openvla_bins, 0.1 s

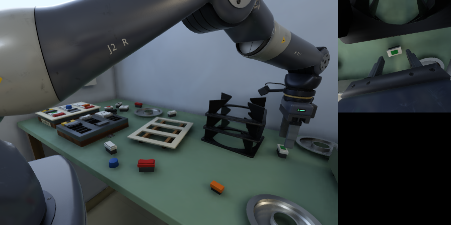R 356 79 486, -1 95 32, 40 -29 87, 63. Base. Camera 1085, 1 -95 -32

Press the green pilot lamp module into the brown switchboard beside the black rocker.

128 132 129 128 128 128 145 128 128 128
